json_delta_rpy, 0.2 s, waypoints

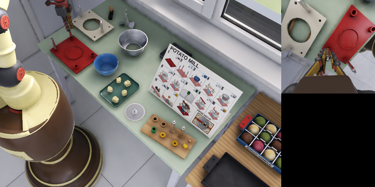R 576 70 116, -1 0 -100, -98 -20 1, 13. Base. Camera -400 -725 1254, 50 17 -85, 33 -94 0

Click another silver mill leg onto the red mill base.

{"arm": {"position": {"x": -0.8, "y": -0.3, "z": -8.6}, "grip": 0.06}, "base": {"forward": 0.2, "left": 0.2, "turn_left": 0.0}}
